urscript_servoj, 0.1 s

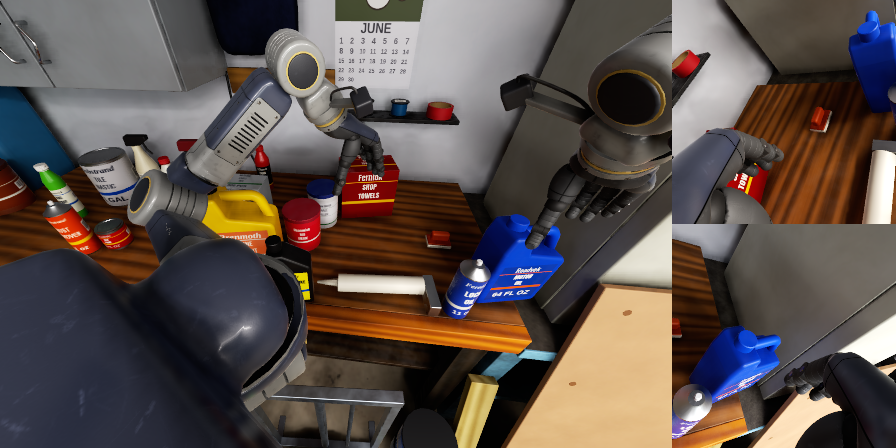R joints -6 113 -74 68 69 -102 69, 501 96 1330, 0 0 -100, 100 0 0, 96, tips 15 -12 123, 21 106 124, 4 106 125, -13 107 122, -28 104 102. L joints 88 93 -47 102 94 -96 19, 398 390 1303, -1 -6 -100, -100 -3 2, 96, tips 15 12 123, 21 -106 124, 4 -106 125, -13 -107 122, -28 -104 102. Torso joints 697. Camera 85 69 1567, 47 60 -65, 79 -62 0
servoj([-0.1051, 1.9712, -1.2926, 1.1867, 1.2113, -1.7846, 1.2041]) # right
rq_move(0) # right
set_thumb([0.015, -0.012, 0.123]) # right
set_index([0.021, 0.106, 0.124]) # right
set_middle([0.004, 0.106, 0.125]) # right
set_ring([-0.013, 0.107, 0.122]) # right
set_little([-0.028, 0.104, 0.102]) # right
servoj([1.5331, 1.6174, -0.8174, 1.7800, 1.6367, -1.6776, 0.3370]) # left
rq_move(0) # left
set_thumb([0.015, 0.012, 0.123]) # left
set_index([0.021, -0.106, 0.124]) # left
set_middle([0.004, -0.106, 0.125]) # left
set_ring([-0.013, -0.107, 0.122]) # left
set_little([-0.028, -0.104, 0.102]) # left
set_torso([0.697])

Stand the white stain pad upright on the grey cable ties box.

servoj([-0.1051, 1.9711, -1.2928, 1.1853, 1.2112, -1.7842, 1.2030]) # right
servoj([1.4518, 1.6235, -0.9243, 1.7042, 1.6056, -1.6015, 0.4216]) # left
